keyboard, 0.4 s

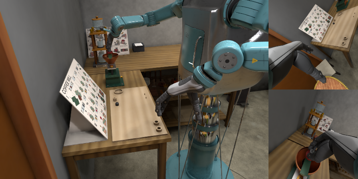R -191 335 1284, -34 94 6, -6 -8 99, 15, tips 14 28 124, 24 54 125, 6 63 125. L 121 347 498, 0 100 0, 93 0 -36, 96, tips 15 12 123, 21 -106 124, 4 -106 125. Base. Camera 588, -2 46 89, 100 5 0

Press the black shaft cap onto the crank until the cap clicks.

R> r14 z18 thumb 1 -3 0 index 0 13 -1 middle 0 6 0
